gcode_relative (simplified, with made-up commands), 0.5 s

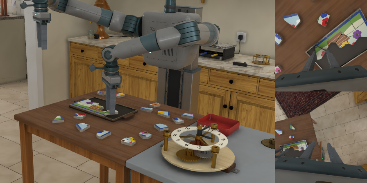R 618 -401 283, 0 0 -100, -46 -89 0, 53. L 596 0 39, 0 0 -100, -59 -81 0, 44. Base. Camera 1874 923 607, -82 -50 -29, -53 85 4

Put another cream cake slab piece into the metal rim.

T2 G91 G1 X1.2 Y-0.9 Z-4.7 A0.0 B0.0 C0.0 S39.1
